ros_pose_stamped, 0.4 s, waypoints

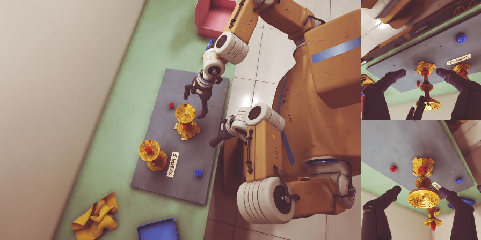R 447 -9 1019, 29 21 -93, -58 81 0, 81, tips 0 -51 146, 0 47 147. L 343 82 995, 27 -17 -95, 54 84 0, 60, tips 0 39 138, 0 -38 138. Base. Camera 393 382 1853, 11 -37 -92, -99 -9 -8
right_pose: {position: {x: 0.4468, y: -0.0086, z: 1.0193}, orientation: {x: -0.302, y: 0.936, z: 0.054, w: 0.172}}
right_gripper: {position: 0.0812}
right_thumb: {thumb_x: 0.0000, thumb_y: -0.0507, thumb_z: 0.1461}
right_index: {index_x: 0.0000, index_y: 0.0470, index_z: 0.1468}
left_pose: {position: {x: 0.3427, y: 0.0824, z: 0.9945}, orientation: {x: 0.276, y: 0.948, z: -0.045, w: 0.153}}
left_gripper: {position: 0.0598}
left_thumb: {thumb_x: 0.0000, thumb_y: 0.0387, thumb_z: 0.1381}
left_index: {index_x: 0.0000, index_y: -0.0377, index_z: 0.1384}
base: {forward: 0.0000, left: 0.0000, turn_left: 0.000}

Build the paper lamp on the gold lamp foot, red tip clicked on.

right_pose: {position: {x: 0.4480, y: -0.0869, z: 0.9742}, orientation: {x: -0.242, y: 0.953, z: 0.044, w: 0.178}}
right_gripper: {position: 0.0512}
right_thumb: {thumb_x: 0.0000, thumb_y: -0.0343, thumb_z: 0.1462}
right_index: {index_x: 0.0000, index_y: 0.0297, index_z: 0.1468}
left_pose: {position: {x: 0.3428, y: 0.0808, z: 0.9945}, orientation: {x: 0.276, y: 0.948, z: -0.044, w: 0.153}}
left_gripper: {position: 0.0597}
left_thumb: {thumb_x: 0.0000, thumb_y: 0.0388, thumb_z: 0.1381}
left_index: {index_x: 0.0000, index_y: -0.0383, index_z: 0.1386}
